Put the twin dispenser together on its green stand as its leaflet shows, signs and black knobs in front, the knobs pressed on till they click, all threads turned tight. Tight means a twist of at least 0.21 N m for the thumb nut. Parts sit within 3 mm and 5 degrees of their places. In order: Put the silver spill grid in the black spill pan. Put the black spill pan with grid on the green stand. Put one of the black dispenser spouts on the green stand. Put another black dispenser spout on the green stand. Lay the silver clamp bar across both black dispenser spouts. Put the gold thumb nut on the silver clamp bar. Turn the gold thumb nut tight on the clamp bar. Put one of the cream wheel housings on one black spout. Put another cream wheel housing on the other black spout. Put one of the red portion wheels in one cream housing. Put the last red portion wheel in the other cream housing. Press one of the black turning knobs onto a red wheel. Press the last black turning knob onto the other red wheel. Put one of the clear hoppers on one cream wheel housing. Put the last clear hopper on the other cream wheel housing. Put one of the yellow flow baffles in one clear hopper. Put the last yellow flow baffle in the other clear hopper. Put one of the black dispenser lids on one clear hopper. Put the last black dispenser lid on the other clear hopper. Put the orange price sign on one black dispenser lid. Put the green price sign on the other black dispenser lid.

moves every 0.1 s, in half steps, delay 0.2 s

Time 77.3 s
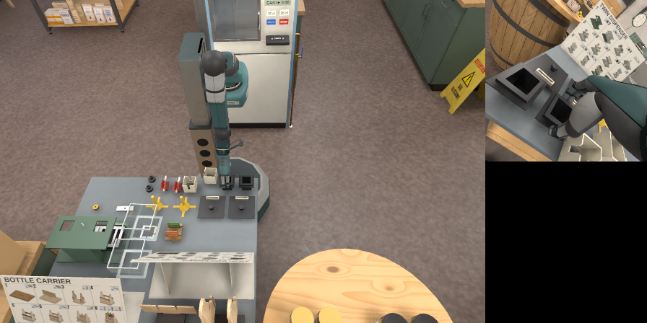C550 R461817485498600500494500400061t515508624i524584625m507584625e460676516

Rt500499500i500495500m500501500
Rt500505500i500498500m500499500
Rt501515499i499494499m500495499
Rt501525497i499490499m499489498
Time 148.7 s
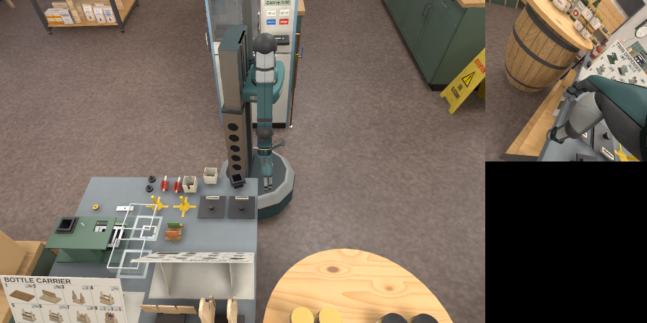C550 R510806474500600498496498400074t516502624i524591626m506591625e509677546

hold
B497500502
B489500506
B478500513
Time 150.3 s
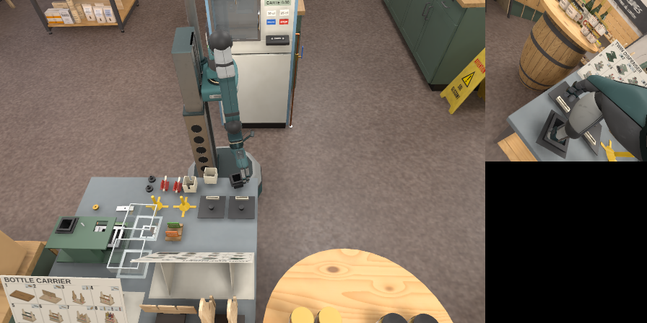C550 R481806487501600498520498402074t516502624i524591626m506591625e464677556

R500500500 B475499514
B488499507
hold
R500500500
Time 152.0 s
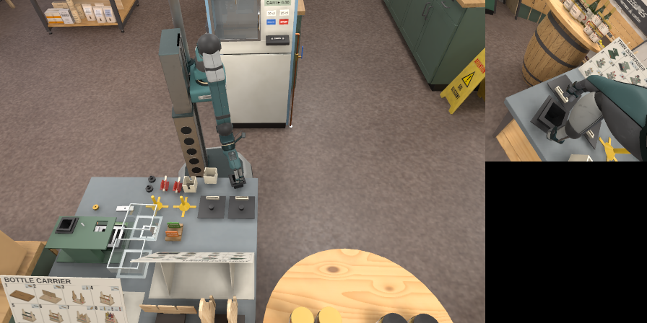C550 R473810489501600499526498403074t516502624i524591626m506591625e452679554

hold
hold
R499516502
R497532500
R498534499
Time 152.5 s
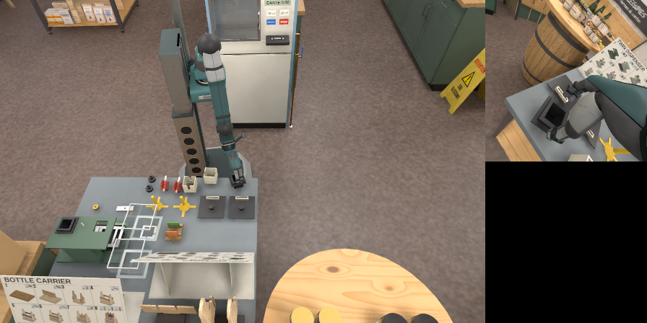C550 R473810489501600498526498403074t516502624i524591626m506591625e452679554

R500524500
R500512500
hold
hold
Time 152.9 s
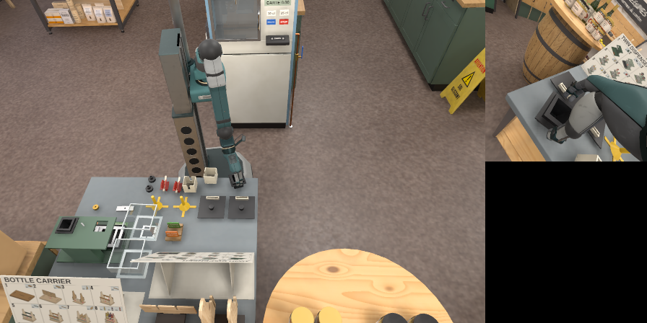C550 R473816489500600499526498403074t516502624i524591626m506591625e453683551

Rt499506500i500496500m500495500
hold
Rt500506500i500496500m500495500
Rt500505500i500496500m500495500
Rt500505500i500496500m500495500
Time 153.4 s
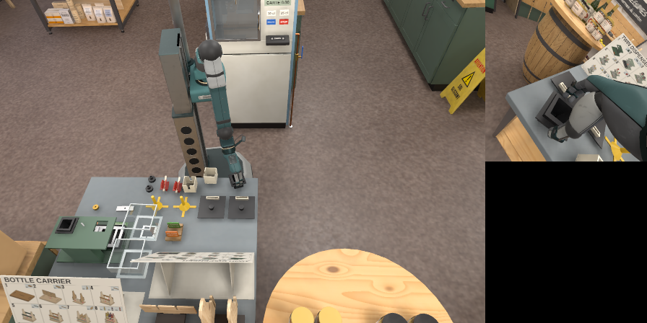C550 R473817489500600498526498403067t515506624i524588626m506588625e453684551

Rt500505500i500496500m501500500
Rt500499500i500495500m500501500
Rt500499500i500495500
Ri500499500
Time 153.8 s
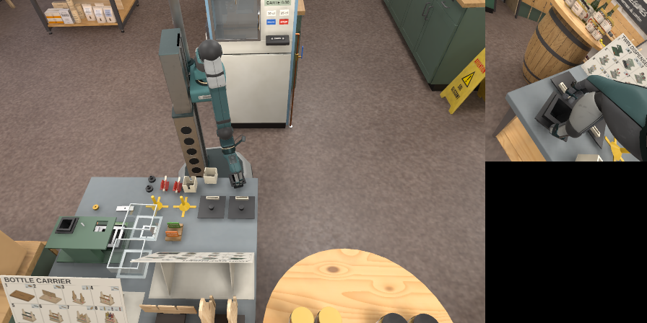C550 R473817489500600498526498403058t515511624i524584626m506584625e453684551

Rt501509500i500499500m500496500
Rt501517499i499495500m500493499
Rt501521497i499491499m500490498
Ri499490498
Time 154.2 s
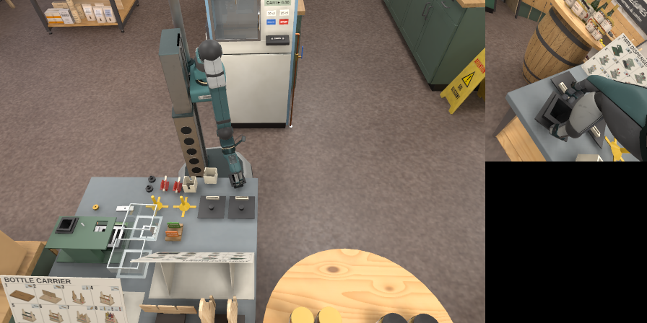C550 R473817489500600498526498403057t515511624i524582626m506584625e453684551

Rt501519497i499487498m500490498
Rt502520497
hold
hold
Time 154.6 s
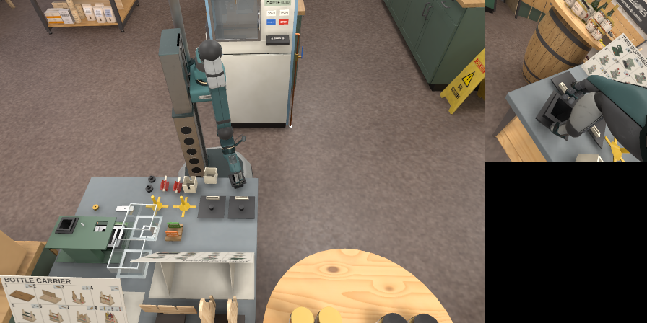C550 R473817489500600498526498403053t515513624i524581625m506582625e453684551

hold
hold
R499500502
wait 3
R498484493499500502500
R499466486
R500456484
R502458486
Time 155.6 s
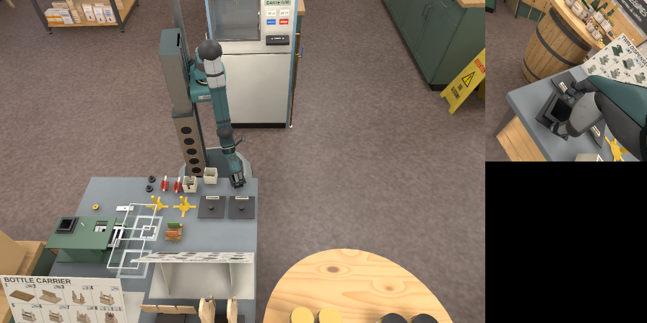C550 R473816488500600498526498403053t515513624i524581625m507582625e452683551

R501474490
hold
hold
hold
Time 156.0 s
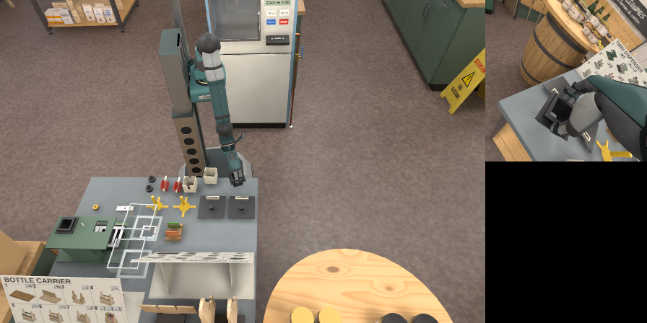C550 R473808485500600498526498403053t515513624i524581625m507582625e451679555

hold
R471482472500506500500
R441464443500514500500
R426452427500518500500
R425452428500518500500
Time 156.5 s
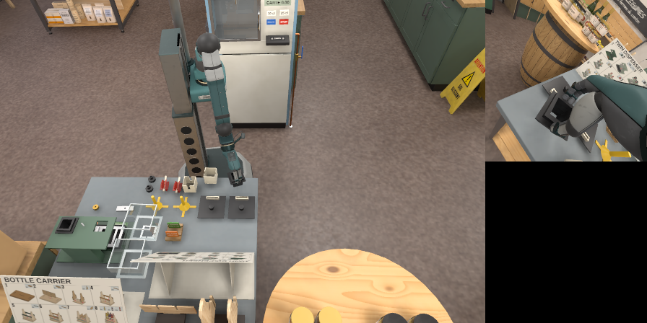C550 R471807484500600498524498403053t515513624i524581625m507582625e450679555

R425454428500516500500
R423456427500516500500
R423456427500516500500
R425454428500514500500
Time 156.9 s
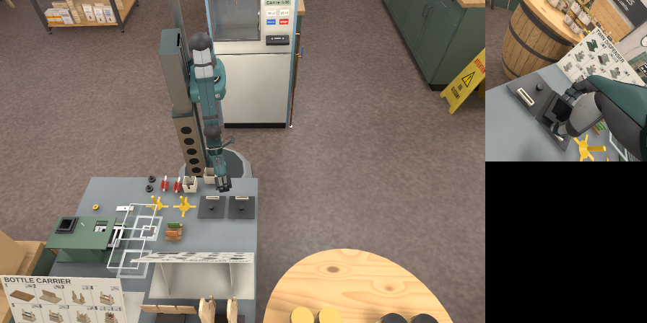C550 R456797469500600498512498401053t515513624i524581625m507582625e443678554

R423454430499514502500
R422454428497514500500
R423454427498514499500
R425454428500512500500
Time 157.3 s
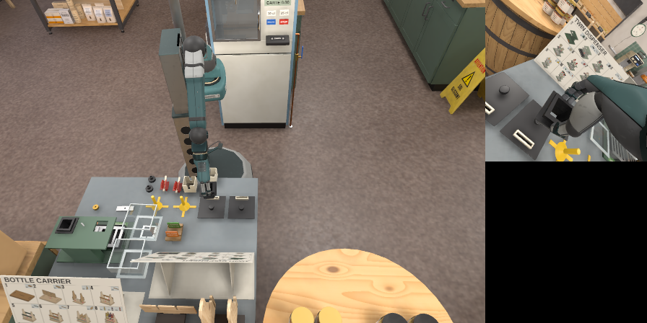C550 R441788454500600499502499400053t515513624i524581625m507582625e436680551

R426454430499510502500
R423454430499510502500
R425454428498512499500t503521497m499492499
R431458434498510499500
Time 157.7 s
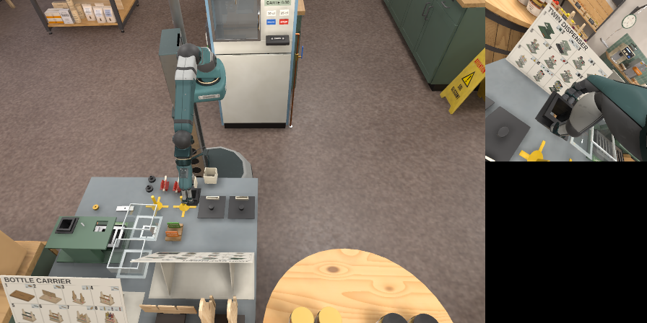C550 R426779439500600499493499400053t515513624i524581625m507582625e430686547

R455474458
R482488484499502502500
hold
R499498502
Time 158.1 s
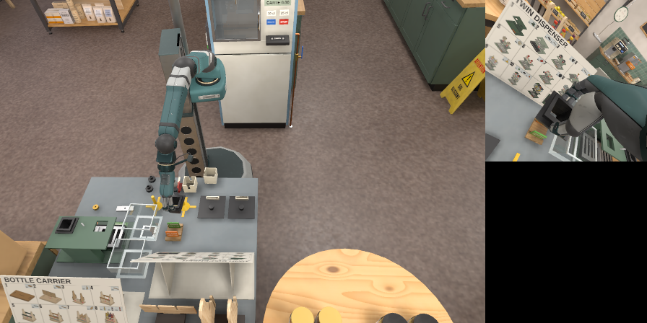C550 R413771426500600499486499401053t515513624i524581625m506581625e425697541

hold
hold
B498500500
B491500501
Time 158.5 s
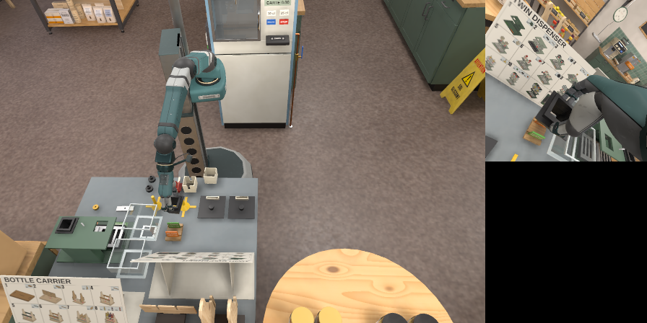C550 R413771426500600499486499401053t516513624i524581625m506581625e425697541

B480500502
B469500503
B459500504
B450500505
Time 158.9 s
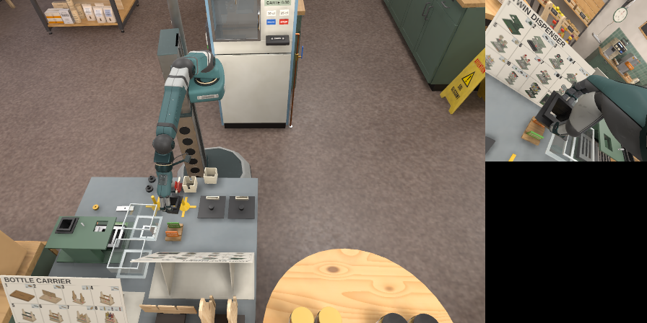C550 R410771426500600498486498401053t516513624i524581625m506581625e421697541

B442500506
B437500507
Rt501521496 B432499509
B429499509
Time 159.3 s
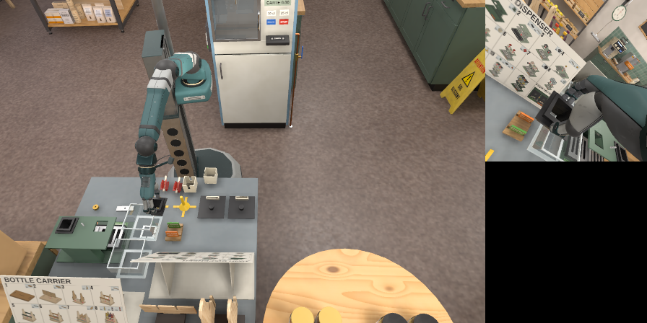C550 R393771423500600498488498401053t516513624i524581625m506581625e403697538

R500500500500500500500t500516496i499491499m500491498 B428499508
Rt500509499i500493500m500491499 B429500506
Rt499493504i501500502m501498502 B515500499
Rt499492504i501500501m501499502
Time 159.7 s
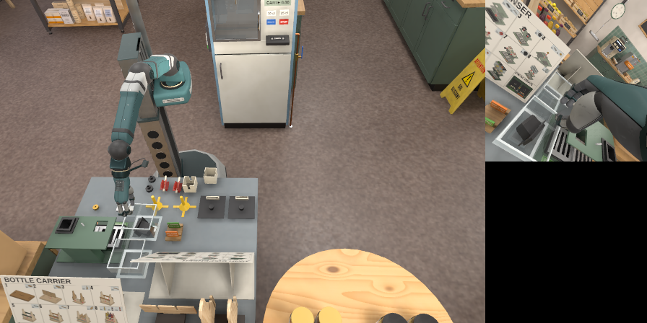C550 R369771420500600498490498401022t517534621i523569624m506573623e376697535

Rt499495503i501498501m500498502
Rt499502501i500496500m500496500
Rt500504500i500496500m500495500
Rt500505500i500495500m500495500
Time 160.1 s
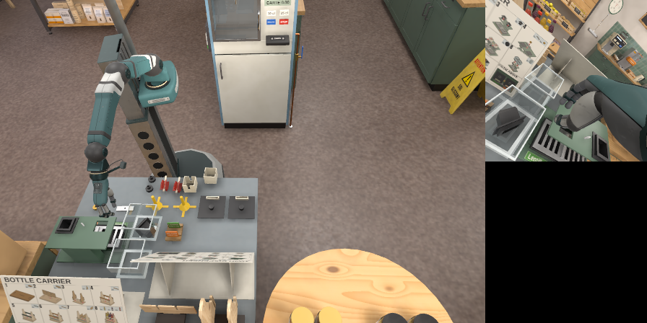C550 R357771419505600499491499400023t515530624i524566625m506568625e378695536

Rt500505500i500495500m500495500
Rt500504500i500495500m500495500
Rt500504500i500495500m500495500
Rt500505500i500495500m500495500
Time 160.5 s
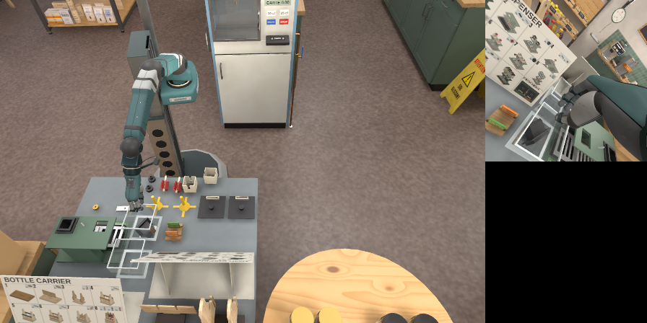C550 R381769421497600498490498401011t515535625i524560625m506562625e381698535

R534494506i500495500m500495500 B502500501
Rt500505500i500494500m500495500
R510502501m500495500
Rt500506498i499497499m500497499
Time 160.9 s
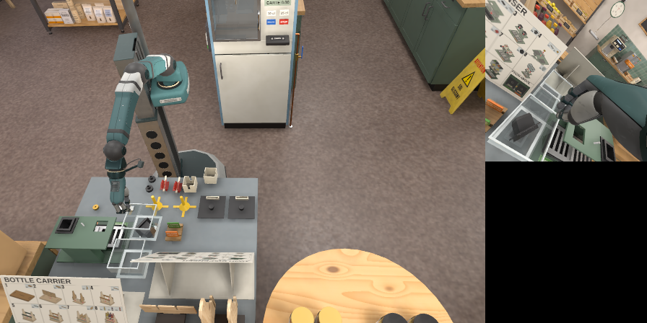C550 R370771420501600498490499401000t515540625i524554626m506556625e380697535

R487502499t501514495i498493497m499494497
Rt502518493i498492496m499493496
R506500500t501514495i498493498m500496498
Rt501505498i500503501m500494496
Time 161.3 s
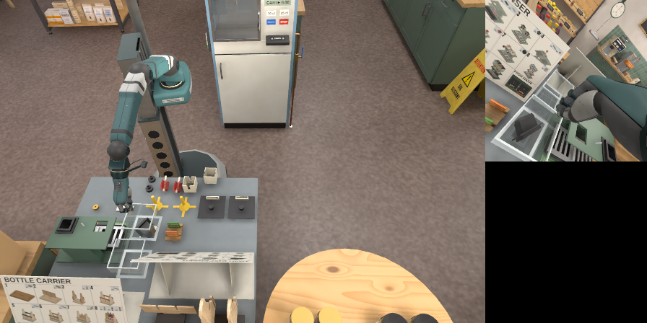C550 R371772420500600499490499401000t515543624i524551626m506552625e380698535

Rt500483504i499523504m499488481
Rt498467504i495542501m498487465
Rt497451500i494545498m500495458
Rt501464497i495527496m501504470
